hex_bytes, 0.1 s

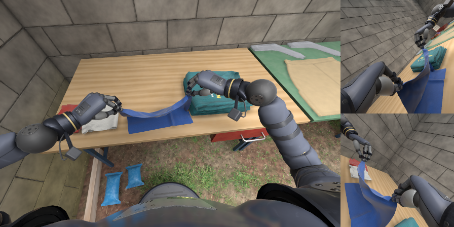R 75 361 350, -46 82 33, -68 -57 47, 0, tips 16 42 125, 22 51 125, 6 47 125, -10 43 56, -22 42 51. L -190 381 289, 39 76 51, -47 65 -60, 0, tips 15 -40 125, 23 -47 125, 7 -52 127, -10 -43 56, -22 -42 51. Base. Head -5 55. Camera 1371, 0 82 57, 100 0 0

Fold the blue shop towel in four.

7FD8087FC800800800FFF800800800800800800800800800800800800800800800800800800800800800FFF800800800800800800800800800800800800800800800800800800800800
